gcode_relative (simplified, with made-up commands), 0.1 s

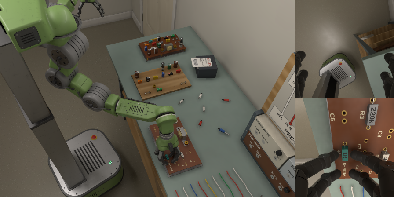R 274 -577 44, -7 -25 -97, 96 -28 0, 18, tips 19 -17 146, 18 17 146, -18 14 146, -18 -14 146. L 441 447 191, 0 0 -100, 80 -60 0, 126, tips 18 74 147, 18 -74 147, -18 -74 147, -18 74 147. Base. Camera -103 -962 1124, 36 52 -77, 82 -58 -1

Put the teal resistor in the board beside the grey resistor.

T1 G91 G1 X1.8 Y1.0 Z10.1 A0.2 B-0.1 C0.2 S17.5
T1 M100 (thumb) 0.0 1.3 0.0
T1 M100 (index) 0.0 -2.7 -1.1
T1 M100 (middle) 0.0 -1.1 0.0
T1 M100 (ring) 0.0 1.9 -0.5
